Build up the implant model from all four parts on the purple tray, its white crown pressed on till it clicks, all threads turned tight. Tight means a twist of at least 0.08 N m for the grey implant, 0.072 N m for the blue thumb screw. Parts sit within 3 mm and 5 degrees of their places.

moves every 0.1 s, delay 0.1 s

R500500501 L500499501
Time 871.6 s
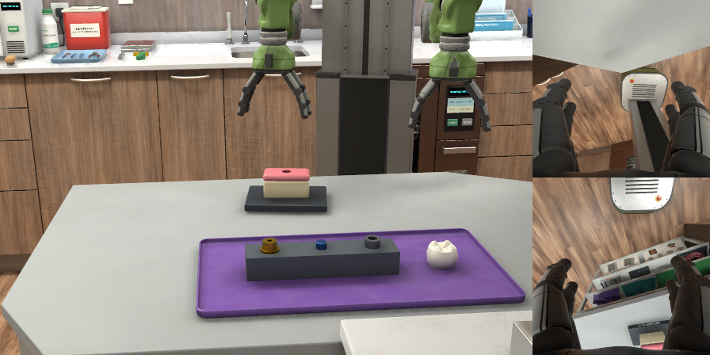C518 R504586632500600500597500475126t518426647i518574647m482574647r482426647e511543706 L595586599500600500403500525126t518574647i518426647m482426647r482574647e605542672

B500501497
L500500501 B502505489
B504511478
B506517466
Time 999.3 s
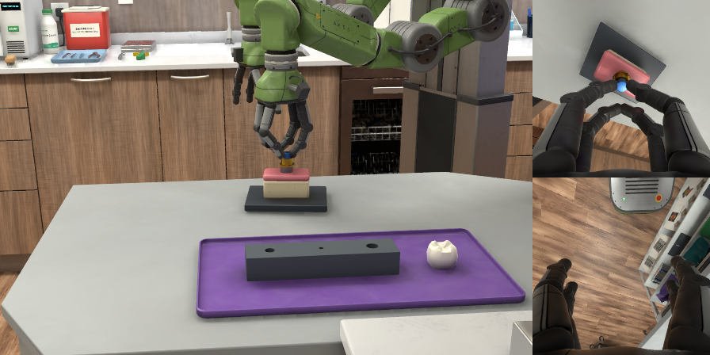C518 R493586649500600500546500411126t518426647i518574647m482574647r482426647e552544694 L507587556500600500408500461009t519513645i518488646m482495645r482505645e572546591

hold
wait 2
Lt499489495i501518492m500515492r500485492
L500499501t500499500i500501500m500501500r500499500
Lt500501500i500499500m500499500r500501500
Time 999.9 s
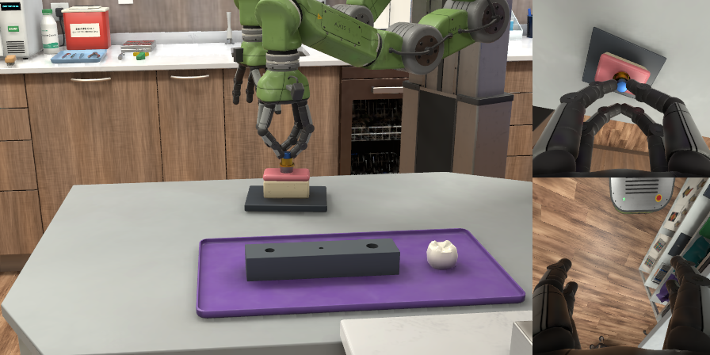C518 R493586649500600500546500411126t518426647i518574647m482574647r482426647e552544694 L507587556501600501404501473009t520513646i518488646m482495645r482505645e572546591

L500498501t500502500i500499500m500499500r500501500
L501495501t500502499i500499499m500499499r500501499
L502489500t500503499i500499499m500498499r500502499
L506484495t499509500i500492499m500487500r500513500
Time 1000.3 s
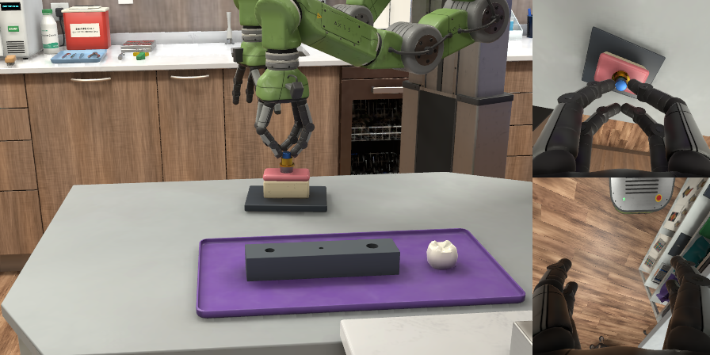C518 R493586649500600500546500411126t518426647i518574647m482574647r482426647e552544694 L507587556500600500404501473015t520515646i518484647m482493646r482507646e572546591

L512483487500497500500t499514501i500487500m500481501r500519501
L522491474500489500500t499518501i500483500m500477501r500522501
L531501463500479500500t499514501i500486501m500482501r500518501
L537508455500466500500t500507500
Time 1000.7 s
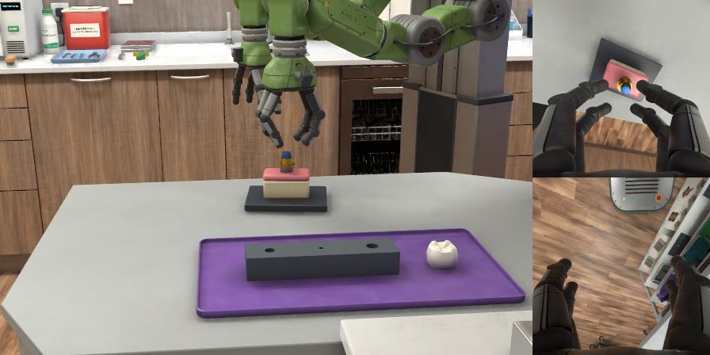C518 R493586649500600500546500411126t518426647i518574647m482574647r482426647e552544694 L511581550500600500406500467041t519530646i518473646m482475646r482525646e573542590

L539510453499455500500t500501500i500496500
L540510452499449499500
L540510452499446499500m500499500
L540509452499445500500
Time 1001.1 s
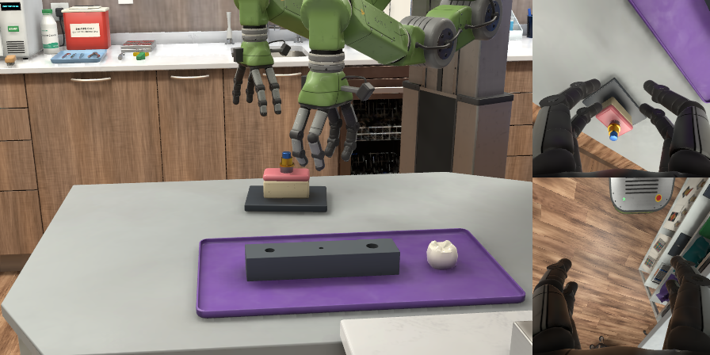C518 R493586649500600500546500411126t518426647i518574647m482574647r482426647e552544694 L527585531500600501440500420056t519536646i518464647m482465647r482535647e577543585

L540510452499445500500
L540510452499446499500
L539510452499446499500
L537509454499446499500
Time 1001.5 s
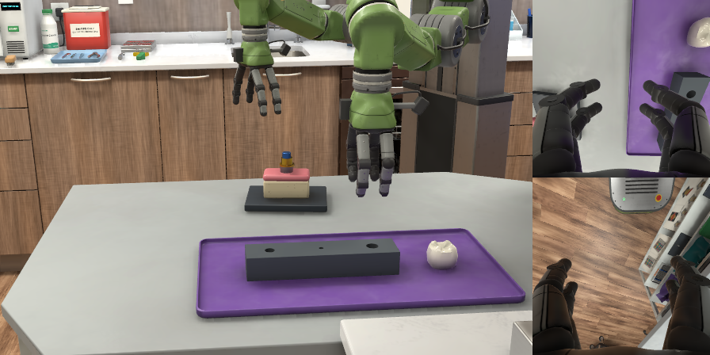C518 R493586649500600500546500411126t518426647i518574647m482574647r482426647e552545694 L542590510500600501515501401056t519536646i518464646m482464647r482535647e579541575

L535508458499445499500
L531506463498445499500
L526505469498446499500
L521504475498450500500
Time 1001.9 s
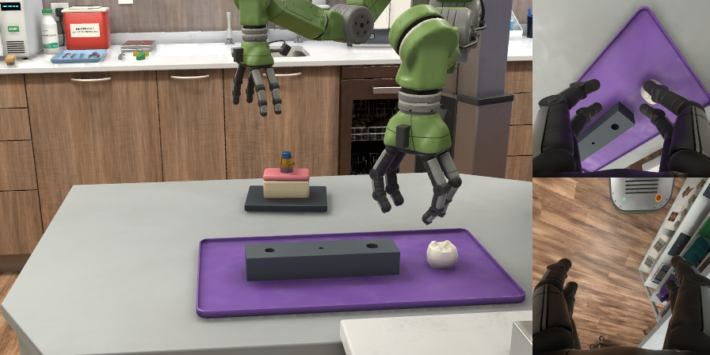C518 R493586649500600500546500411126t518426647i518574647m482574647r482426647e552545694 L556593491500600501581501441056t519536646i518464646m482464647r482535647e581537563

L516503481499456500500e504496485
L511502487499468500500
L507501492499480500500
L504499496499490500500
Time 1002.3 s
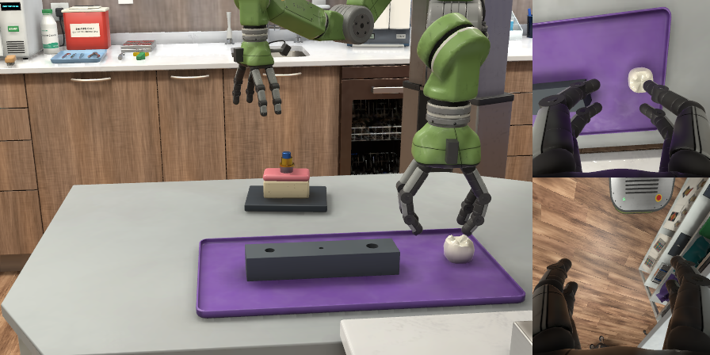C518 R493586649500600500546500411126t518426647i518574647m482574647r482426647e552545694 L563595482500600501600500499056t519536646i518464646m482464647r482535647e583535556

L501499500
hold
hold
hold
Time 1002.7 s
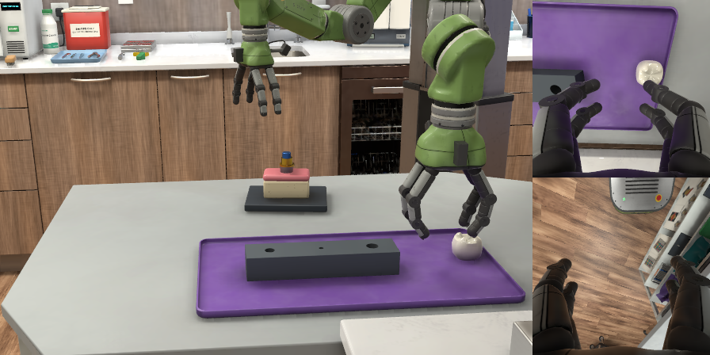C518 R493586649500600500546500411126t518426647i518574647m482574647r482426647e552545694 L564596481500600500600500508056t519536646i518464646m482464647r482535647e583534556

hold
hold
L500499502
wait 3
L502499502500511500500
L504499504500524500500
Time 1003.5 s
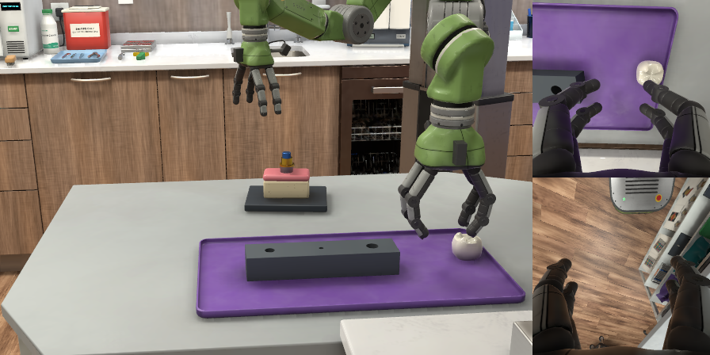C518 R493586649500600500546500411126t518426647i518574647m482574647r482426647e552545694 L564596481500600500600500508056t519536646i518464646m482464647r482535647e583534556

L507499506500538500500
L509498507499548500500
L513499509499554500500
L515499511500555500500
